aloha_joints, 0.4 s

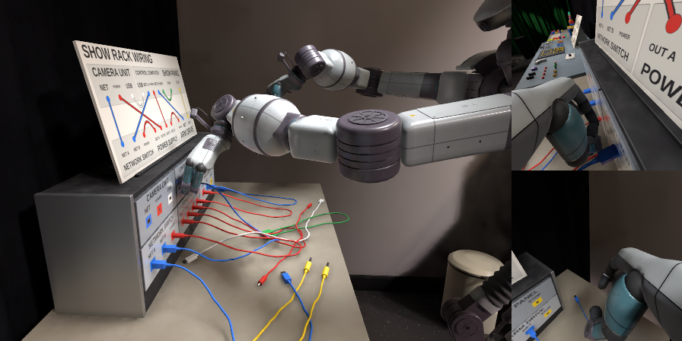R joints 121 61 -81 115 49 -97 126, 778 -349 1133, 45 17 -88, 35 -94 0, 21, tips 24 29 134, 25 87 135, 9 54 93. L joints 108 14 -78 65 36 -109 139, 955 92 973, 38 0 -93, 0 -100 0, 0, tips 22 -51 130, 28 -65 133, 9 -55 82. Torso joints 422. Base. Camera 697 960 1275, 8 -96 -26, -100 -8 -1
[1.887, 0.240, -1.359, 1.138, 0.634, -1.899, 2.425, 0.00, 0.022, -0.051, 0.130, 0.028, -0.065, 0.133, 0.009, -0.055, 0.082, 2.109, 1.072, -1.412, 2.005, 0.864, -1.699, 2.200, 0.18, 0.024, 0.029, 0.134, 0.025, 0.087, 0.135, 0.009, 0.054, 0.093, 0.422, 0.000, 0.000, 0.000]

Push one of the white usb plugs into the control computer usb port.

[1.873, 0.288, -1.351, 1.259, 0.643, -1.960, 2.469, 0.09, 0.023, -0.035, 0.133, 0.028, -0.081, 0.136, 0.009, -0.055, 0.093, 2.111, 1.072, -1.411, 2.006, 0.864, -1.700, 2.200, 0.18, 0.024, 0.029, 0.134, 0.025, 0.088, 0.135, 0.009, 0.054, 0.093, 0.422, 0.000, 0.000, 0.000]
